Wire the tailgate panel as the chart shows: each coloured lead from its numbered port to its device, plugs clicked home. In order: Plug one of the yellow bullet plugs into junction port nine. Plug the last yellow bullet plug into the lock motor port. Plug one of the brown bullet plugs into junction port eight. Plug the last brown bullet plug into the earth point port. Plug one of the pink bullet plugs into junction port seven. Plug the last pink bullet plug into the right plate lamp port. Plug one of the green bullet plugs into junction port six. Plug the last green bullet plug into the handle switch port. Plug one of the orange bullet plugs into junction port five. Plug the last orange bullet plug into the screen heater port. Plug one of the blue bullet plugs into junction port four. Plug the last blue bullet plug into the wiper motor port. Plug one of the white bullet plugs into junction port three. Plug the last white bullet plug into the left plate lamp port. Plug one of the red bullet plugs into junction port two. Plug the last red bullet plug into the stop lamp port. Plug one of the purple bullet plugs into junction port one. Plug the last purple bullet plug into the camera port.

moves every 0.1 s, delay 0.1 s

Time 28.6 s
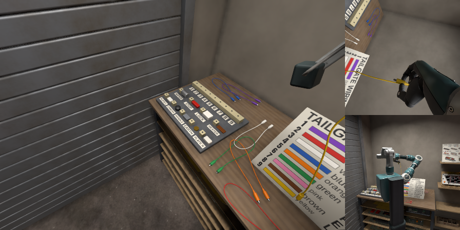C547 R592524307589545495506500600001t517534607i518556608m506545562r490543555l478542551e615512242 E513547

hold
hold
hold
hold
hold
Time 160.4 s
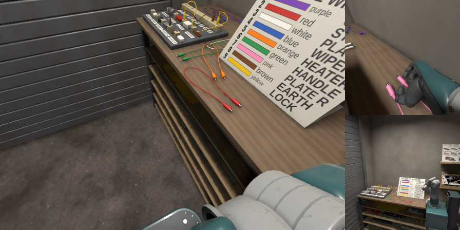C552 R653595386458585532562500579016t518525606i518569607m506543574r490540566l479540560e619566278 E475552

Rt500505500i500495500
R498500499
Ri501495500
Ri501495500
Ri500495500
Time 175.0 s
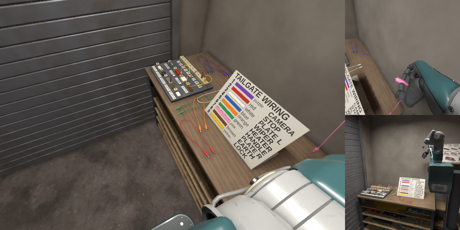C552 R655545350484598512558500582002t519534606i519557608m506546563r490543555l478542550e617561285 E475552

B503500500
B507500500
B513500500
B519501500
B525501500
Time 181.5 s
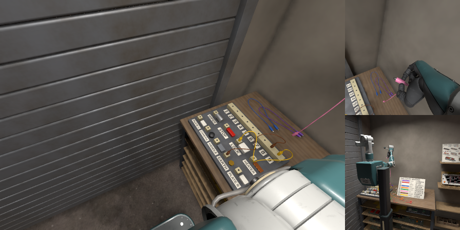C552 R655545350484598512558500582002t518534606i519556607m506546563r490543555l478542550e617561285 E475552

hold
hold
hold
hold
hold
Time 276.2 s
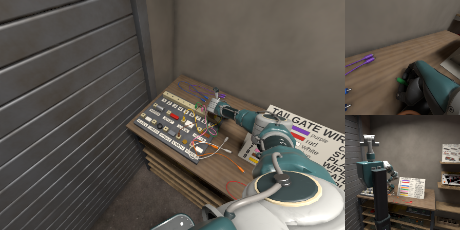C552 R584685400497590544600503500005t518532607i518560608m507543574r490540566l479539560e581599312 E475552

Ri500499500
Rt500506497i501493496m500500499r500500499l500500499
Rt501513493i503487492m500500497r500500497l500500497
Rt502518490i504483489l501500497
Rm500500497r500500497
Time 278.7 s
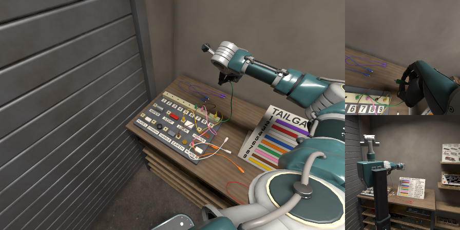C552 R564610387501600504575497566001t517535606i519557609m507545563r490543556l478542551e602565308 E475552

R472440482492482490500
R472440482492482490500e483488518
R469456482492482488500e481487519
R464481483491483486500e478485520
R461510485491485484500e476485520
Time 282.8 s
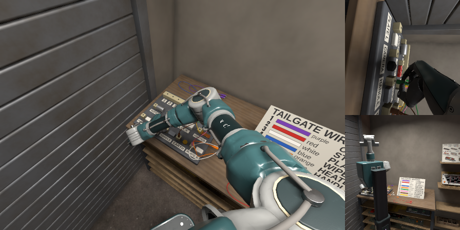C552 R497669363575564516484494599002t516534606i518557609m507546562r490543556l478542551e532589328 E475552

Rt503511494i503488493
Rt503513493i503487492
Rt503515492i503485491
Rt504516491i504484489
R500502498501500501500t504518490i504482488
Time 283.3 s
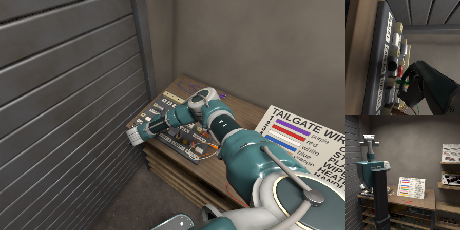C552 R497669363575564516484494599001t516535606i518557609m507546563r490543556l478542551e532589328 E475552

R501503497503500502500
R501504497504500503500
R501506497503499502500
R501507498
R501508498500500500500
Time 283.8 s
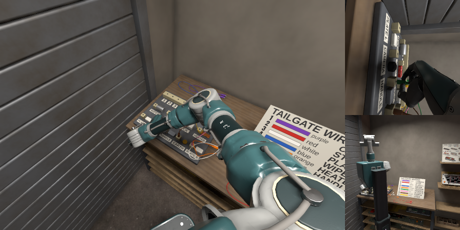C552 R497670363573566520484489598001t515535606i518557609m507546563r490543556l478542551e533590328 E475552

R500509498
R500510498
hold
R500506498
hold
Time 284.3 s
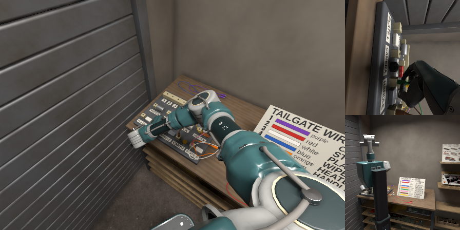C552 R497671364573566519484488598001t515535605i518557609m507546563r490543556l478542551e532591328 E475552

hold
R500504498500500500500t505517491
R500503498501500500500t504511495i503489492m500499503r500499502l500499501
R500501498t503500500i500501497m500499506r500499503l501498505
R499499499t502494500i498509498m500498508r500498506l501497506
R499497499t502491502i494511499m499500506l501499507
R499495498t501491502i497509501m499500505r500499504
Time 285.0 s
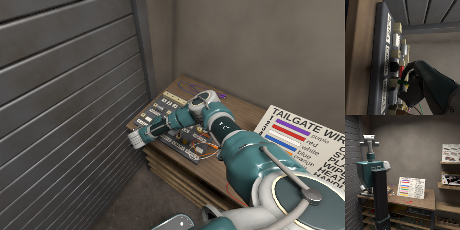C552 R497671363573566520484488598006t517532606i519562607m507544570r490541560l479539556e533591327 E475552

R499494497t500496501i498503501m500500504r500500503
R497491497t500500499
R495485498t500501499m500500501r500500502
R494477497499499501500
R497465494498495506500e520476511
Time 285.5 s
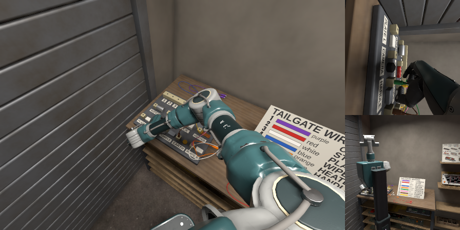C552 R496666362573566520484488598014t517526606i517567608m506544574r490541565l479539559e534588328 E475552

R502455492496491511500r500499501e538465514
R511451490493486517500e559459511
R518453488490484520500e577461502
R525459485488482522500e586462490
R529468484487482521500e591469476
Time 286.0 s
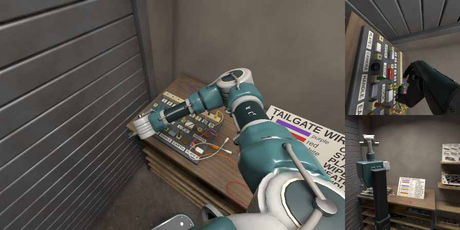C552 R499645358548584524467493594014t517527606i517567608m506544574r490540566l479539559e565569331 E475552

R536482481486481520500e591475461
R541495478485480518500
R545504476486477515500
R546507476489474512500
R540506479492476508500
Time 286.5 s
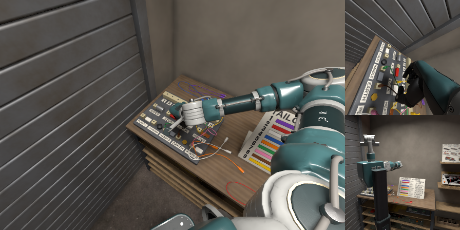C552 R518641348514598511436500577014t517527606i517567608m506544574r490540566l479539559e605559305 E475552

R533505482494479506500
R528506485495481505500
R527506487495483504500
R526505488495484503500
R525504487496483502500
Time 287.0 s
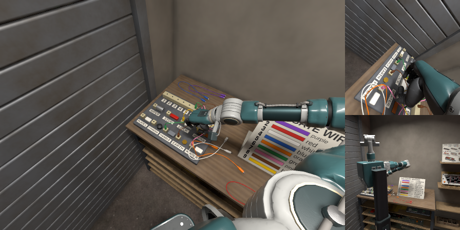C552 R534644339502600503413500550014t517527606i517567608m506544574r490540566l479539559e616556288 E475552

R525505486496482502500
R527505484495480501500
R530506483493478501500
R533507481492475501500
R537510479492473501500
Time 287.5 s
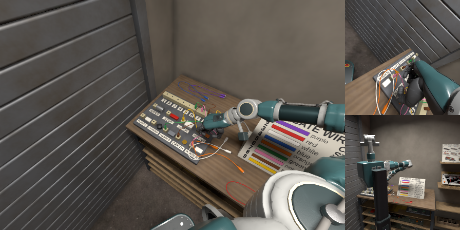C552 R548647332499600493401501517014t517527606i517567608m506544574r490540566l479539559e619555282 E475552

R538514478491471500500
R536519479491470499500
R533525481491469497500
R530531482491469496500
R526535483491471495500
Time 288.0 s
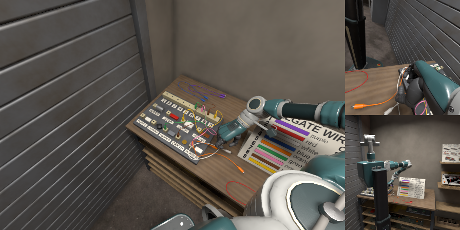C552 R567656321507598479406500466014t517527606i517567608m506544574r490540566l479539559e614557291 E475552

R522538485492473495500
R518537487494476495500
R514534489496479495500
R510527491497483496500
R508520493498487496500
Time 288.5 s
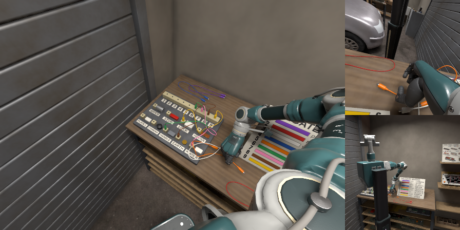C552 R578674315524594475428500430014t517527606i517567608m506544574r490540566l479539559e604565305 E475552

R505513495499492497500
R503507497500495498500
R501503497
R500500498500499500500
hold
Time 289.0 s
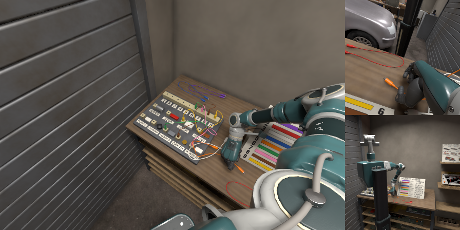C552 R581679313530592476437501423014t517527606i517567608m506544574r490540566l479539559e601568308 E475552

R499499499
hold
hold
hold
R499500499
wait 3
R503502496499500499500
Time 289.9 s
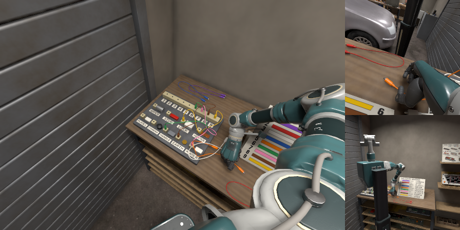C552 R581679313530592476437500422014t517527606i517567608m506544574r490540566l479539559e601568308 E475552

R506504494498500498500
R510507493497499496500
R511508493496499495500
R512509491496499495500e495513502
R511510491496499495500e496514499
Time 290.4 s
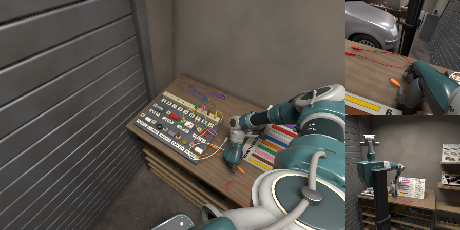C552 R586683310536589471438500422014t517527606i517567608m506544574r490540566l479539559e599572309 E475552

R509511493497499495500e493514502
R505511495498499496500
R501509497498499498500
R501506497498500498500
R501505498
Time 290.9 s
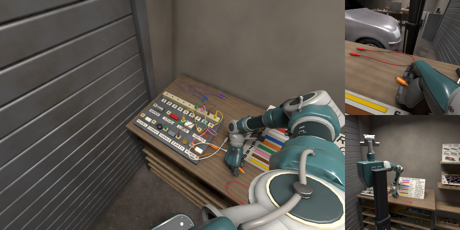C552 R589687309542585467439499421013t518527606i517566607m506544574r490540566l479539559e596577311 E475552

Ri500501501
Rt499500501
hold
Rt499502501i500499501
R501503498t499504501i500496501
R502502498
Rt499504501i500496501
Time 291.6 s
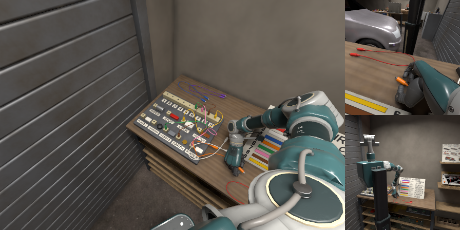C552 R589687309542585467439499421010t519529606i518565607m506544574r490540566l479539559e596577311 E475552

R501501497i500496501
R501501497i500496501
Rt499502500i500496500
Rt499503500i500495500
Rt499503500
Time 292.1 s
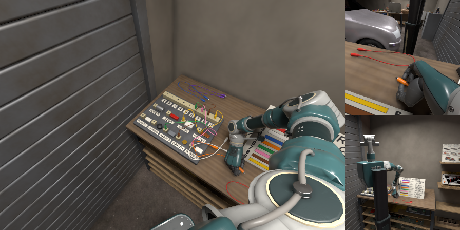C552 R589687308542585467439500421003t518533606i518559607m506544574r490540566l479539559e596577311 E475552

Rt499501500i500500501
Rt500505497i501495497m500500499r500500499l500500499
R500500499t501511494i502489494m500500497r500500497l500500497
R499493499t501517491i503484490
R498483500m500500497r500500497
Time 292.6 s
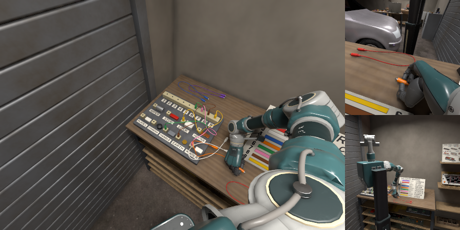C552 R589686308542584467439500421000t518535605i519557607m506544572r490540563l478540557e596576310 E475552

R496472501501501500500t501512495i502488494m500500497r500500497l501501498
R495464503501502501500t502507497i501492496m500500497l501501498
R493456505502508503500i499493497m500500497r500500497l501501498
R493452508504514504500i498493496m500500497r500501497l500500498
R493450510506520506500t502510495i501491495m500500497l500500498
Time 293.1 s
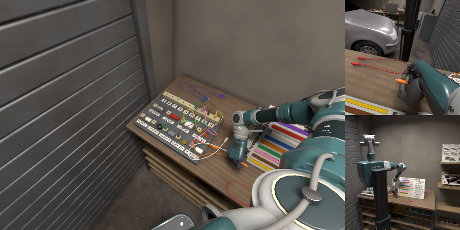C552 R586668311536587466431500428001t517535606i519557607m506544567r490540559l479541554e607564302 E475552

R493450512507524507500t501511494i502489493m500500497r500501498l500500498
R493450512508526507500t501513493i502487492m500500497r500501498l500501498
R493450512509526506500t502514492i503486491m500501498
R493450511510526505500t502516491i503485490r500501499e521487453
R493450511510525504500m500501499r500501499e518492451
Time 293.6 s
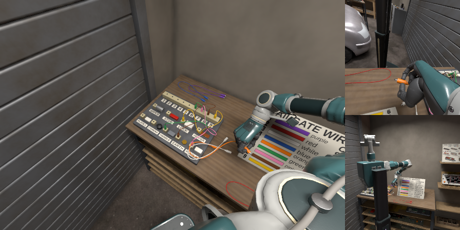C552 R582642318511595471407500464000t516535605i519557607m506545563r490542557l478541551e619553280 E475552

R494450510511524503500e514495451
R494450511511524503500r500501499e510495454
R495451510512522502500e507496456
R496450510512521501500e504499461
R498450510513519499500t502514493i503486491
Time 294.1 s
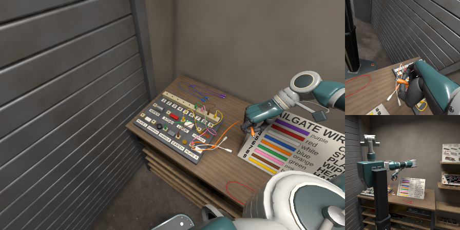C552 R579617325499599489400500505001t516535605i519557607m506545563r490543556l478542551e624551256 E475552

R499451511513518498500t501509496i501490494r499501499l500501499
R500451511514517498500i502490494
R500451511514516497500t501508496i502491495
R500451510514516496500t501506497i502493496
R499451511513516495500
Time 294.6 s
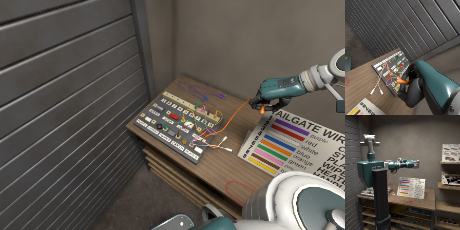C552 R579592332505599514406500535001t516535606i519557607m506545563r489543555l478543550e624549243 E475552

R499451511513516494500t501507496i501492495r500500501l501499501
R499452512513516494500t501506497i501493496e499495497
R499452512512516493500i501493496e500494502
R499452512512515492500
R498455511511514492500
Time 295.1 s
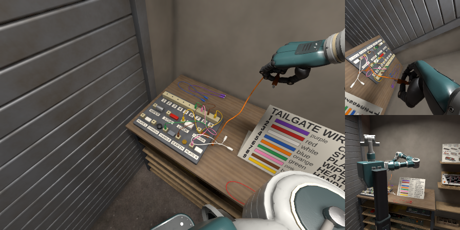C552 R581566339523592531420500560001t515535606i520557607m506545563r490543556l478542551e624545242 E475552

R498459510510514492500
R498464510508512493500
R498469508506510494500
R498477506505508495500
R499483504504506496500
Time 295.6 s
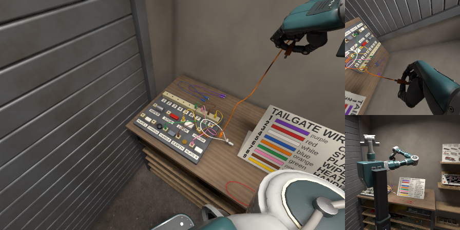C552 R581548344540584537433499575001t515535606i520557607m506545563r490543556l478542551e623539249 E475552

R499490502502503497500e500500509
R499494501501502498500
hold
hold
R498499499
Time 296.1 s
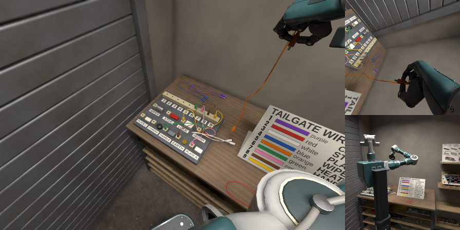C552 R581546345544582537436500577001t515535606i520557607m506545563r490543556l478542551e623539252 E475552

hold
hold
hold
hold
hold
